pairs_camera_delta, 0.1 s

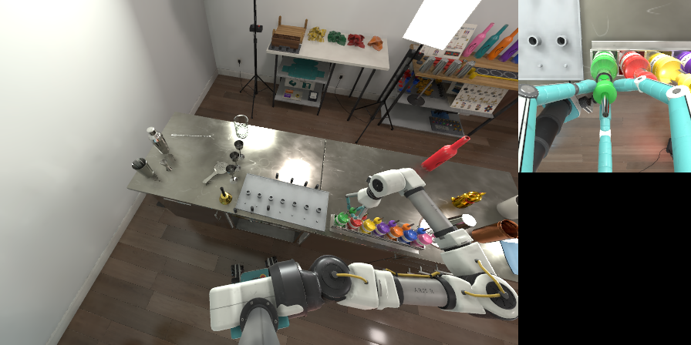R 443 181 941, 1 50 87, 71 61 -36, 23, tips 0 -18 198, 16 10 199, -15 10 199. Base. Camera 1146, -1 -50 -87

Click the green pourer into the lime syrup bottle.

position x=+0 y=+0 z=+0 grip=-15 thumb thumb_x=+0 thumb_y=+19 thumb_z=-6 index index_x=-25 index_y=-14 index_z=-10 middle middle_x=+25 middle_y=-15 middle_z=-11
